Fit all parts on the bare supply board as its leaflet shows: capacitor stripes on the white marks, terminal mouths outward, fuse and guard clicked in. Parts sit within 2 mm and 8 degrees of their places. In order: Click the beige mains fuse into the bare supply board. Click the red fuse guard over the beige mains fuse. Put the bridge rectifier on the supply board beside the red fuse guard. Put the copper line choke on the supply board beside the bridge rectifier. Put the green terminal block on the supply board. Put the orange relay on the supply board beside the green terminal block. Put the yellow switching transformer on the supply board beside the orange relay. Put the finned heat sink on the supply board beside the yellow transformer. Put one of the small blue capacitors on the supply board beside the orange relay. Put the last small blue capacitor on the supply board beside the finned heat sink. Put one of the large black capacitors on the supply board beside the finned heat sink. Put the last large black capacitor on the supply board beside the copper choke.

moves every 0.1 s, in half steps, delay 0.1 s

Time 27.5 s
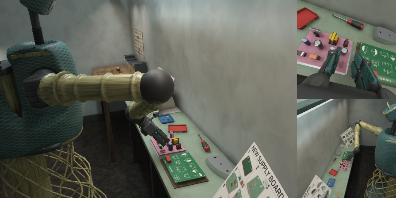C520 R505672571562577515524500403038e505567468

R474500617
R473508606501500502500e525520620
R478514592
R486518565
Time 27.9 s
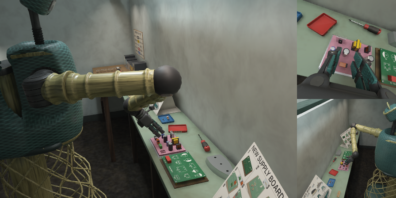C520 R501673592560578515523500403038e511570488

R491518539
R495512516
hold
hold
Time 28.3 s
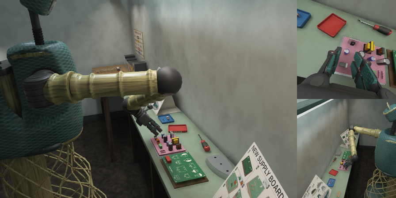C520 R498676602560578515523500403038e512574500

hold
R500510500
R500520500
R498528501
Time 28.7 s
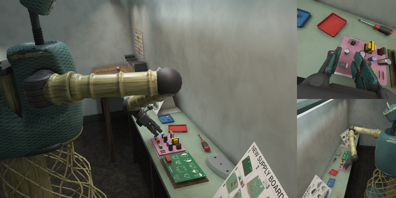C520 R498679602560578515523500403038e512576500

R498528501
R500522500
R499514498
R499508498
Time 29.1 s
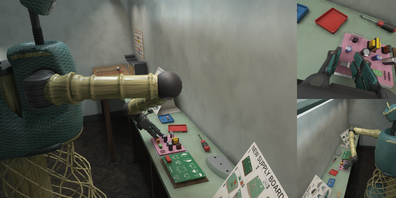C520 R498683602560578515524501403038e512579501

hold
hold
R500500500498500501478
hold
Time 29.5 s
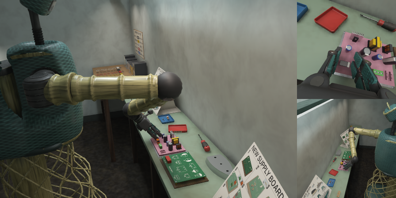C520 R498684602560579515524500403034e512579501

hold
hold
hold
hold
R500484500
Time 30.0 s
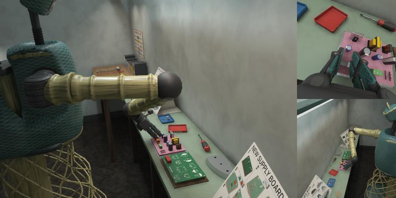C520 R498684602560579514524500403026e512579501

R500468500
R503454492
R508446480
R518452457
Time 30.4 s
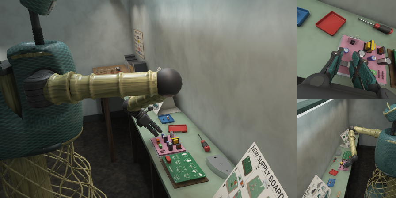C520 R499675600560579515524500403026e512572497

R528468432
R537484409
R544494397
R545500390
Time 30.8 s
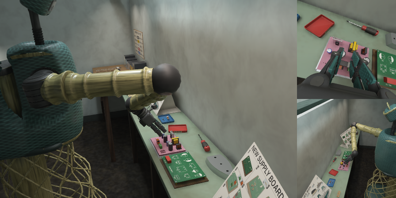C520 R507670581560579515524500403026e507566474

R545500387
R545500387
R546500389
R545500391
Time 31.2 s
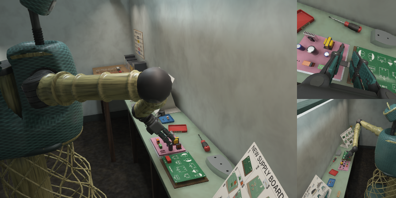C520 R517670557560579515524500403026e495562447

R543502395
R535516410
R526530433
R517534460
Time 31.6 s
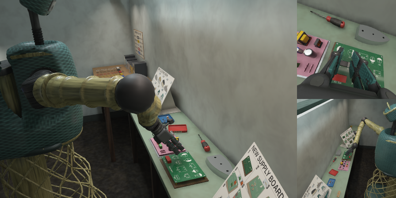C520 R525674537560579515524500403026e483562428

R510530479
R503516492
hold
hold
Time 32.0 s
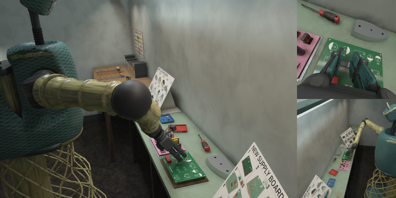C520 R526678534560579514524500403026e482565427

hold
hold
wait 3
R499500503
hold
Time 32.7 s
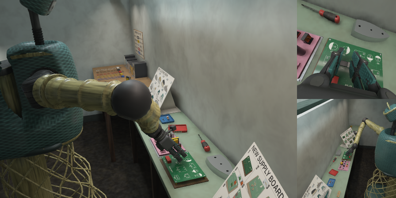C520 R526678534560579515524500403026e482565427

hold
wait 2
R500504500501498502500
R500506500
R500506500
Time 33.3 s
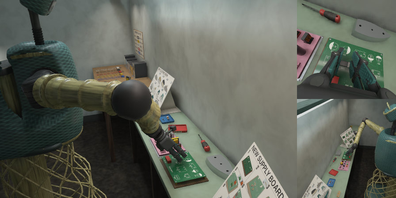C520 R526679534559579515524501403026e482565427

R498506501
R498506501
R500506500
R500506500
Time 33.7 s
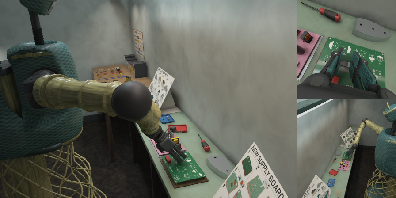C520 R526680534559579515524501403026e482566427

R501504502
R499502503
hold
hold
